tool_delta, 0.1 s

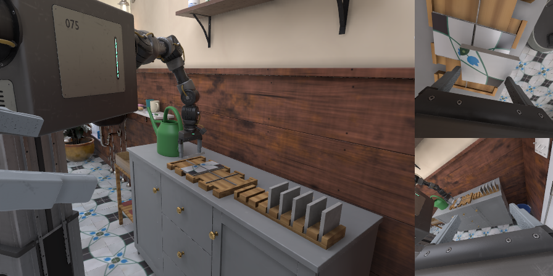R -139 70 221, 57 34 75, 71 26 -66, 110. L -80 399 1282, 0 100 7, -79 4 -61, 99. Base. Camera 505, 0 24 97, 100 -2 0

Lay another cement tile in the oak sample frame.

R500501500 L465504512500481500490
